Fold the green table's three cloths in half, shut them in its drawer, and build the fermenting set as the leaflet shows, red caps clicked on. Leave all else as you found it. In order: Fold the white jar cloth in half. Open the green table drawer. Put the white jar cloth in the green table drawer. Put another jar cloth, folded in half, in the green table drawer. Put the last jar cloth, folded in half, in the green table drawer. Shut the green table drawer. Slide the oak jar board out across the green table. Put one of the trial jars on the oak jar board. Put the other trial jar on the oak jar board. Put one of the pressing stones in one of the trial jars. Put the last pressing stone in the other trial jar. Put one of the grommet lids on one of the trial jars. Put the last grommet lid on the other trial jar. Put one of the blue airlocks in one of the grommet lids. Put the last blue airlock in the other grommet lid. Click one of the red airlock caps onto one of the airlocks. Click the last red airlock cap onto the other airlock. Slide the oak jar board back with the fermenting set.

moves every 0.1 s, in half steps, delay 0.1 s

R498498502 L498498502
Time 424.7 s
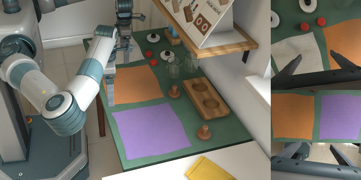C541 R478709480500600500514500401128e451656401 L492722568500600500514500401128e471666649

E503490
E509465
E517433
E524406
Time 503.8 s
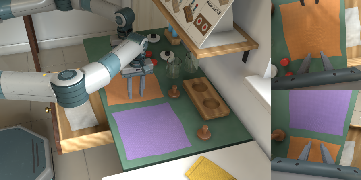C541 R505727496500600500404500474040e452657429 L493727547500600500404500474040e421659594

hold
hold
R499504502 L499506502
R499512504 L499512502
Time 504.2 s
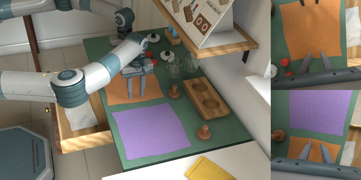C541 R505727496500600500404500474040e452657429 L493727547500600500404500474040e421659594

R498516506 L501518502
R496518505 L501518502
R496514505 L499514502
R497512503 L498510501
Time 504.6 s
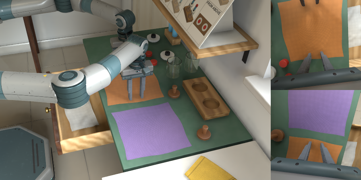C541 R505729496500600500404500474040e452658429 L494730547500600500404500474040e422661593

R497508503 L498508501
R498508501 L498506501
L498506501
R498504501500500500494 L498506501500500500493
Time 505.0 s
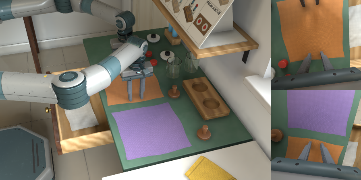C541 R505731496500600500404500474039e452659429 L494731547500600500404500474040e422661593

hold
hold
hold
R499504502500500500495 L498506501500500500495
hold
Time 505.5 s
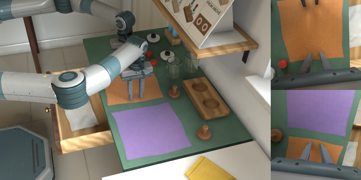C541 R505731496500600500404500474034e452659430 L493731547500600500404500474034e422662593

R499504502500500500496 L498506501500500500495
hold
R498504501500500500494 L499506502500500500494
hold
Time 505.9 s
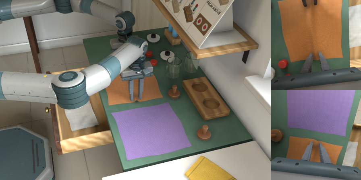C541 R505731496500600500404500474027e452659430 L493731547500600501404500474026e422662593

R498504499500500500495 L498506501500500500496
hold
R498504499500500500495 L498506501500500500494
hold
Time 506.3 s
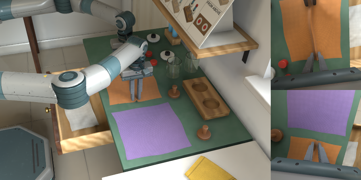C541 R505731496500600500404500474017e452659430 L494731547500600501404500474018e422662593

R498504499500500500493 L498506501500500500493
R498504499500500500493 L498506501498500499493
hold
hold
